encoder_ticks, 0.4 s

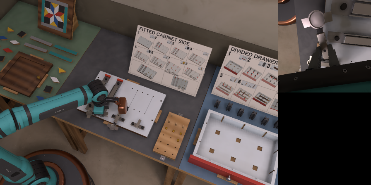R joints 46 -12 116 0 76 37, 389 -334 72, 0 1 -100, 99 13 0, 18. Camera -249 -678 1425, 51 11 -85, 21 -98 -1
2568,1917,3369,2051,2909,2467,18

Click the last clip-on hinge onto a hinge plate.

2641,1982,3310,2050,2900,1987,0
